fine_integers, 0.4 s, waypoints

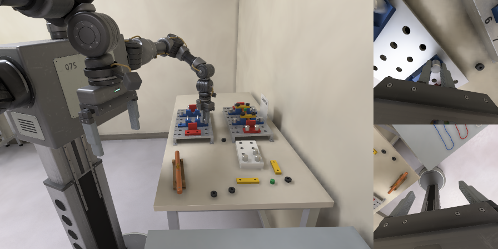R 353 -159 389, 0 0 -100, 0 -100 0, 110. L 261 613 74, 0 0 -100, 86 -51 0, 23. Camera 680 -471 611, -40 81 -43, 90 42 -6
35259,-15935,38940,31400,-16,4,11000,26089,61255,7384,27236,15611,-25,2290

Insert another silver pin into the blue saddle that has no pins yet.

35297,-15862,38913,31398,-2,6,11000,26058,61274,6984,27141,15872,66,0
